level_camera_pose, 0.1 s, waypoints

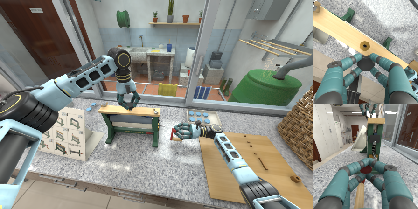R 115 521 374, -99 5 9, 8 -2 100, 0, tips 20 3 127, 19 8 132, -19 5 129, -19 -6 129. L -137 341 405, 1 100 -2, 89 0 46, 16, tips 19 16 130, 19 -16 130, -19 -17 131, -19 18 131. Base. Camera 632, 0 65 76, 100 0 0
R529630343401505509508498600000t500500500i500500500m500500500r500500500 L466585351501600498589500546016t500500500i500500500m500500500r500500500 B500500500

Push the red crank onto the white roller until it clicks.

R528631344400501508508499600000t499509495i500474484m500481489r500521487 L466585351501600499589500546000t498471485i505543465m504547462r504453461 B501500500
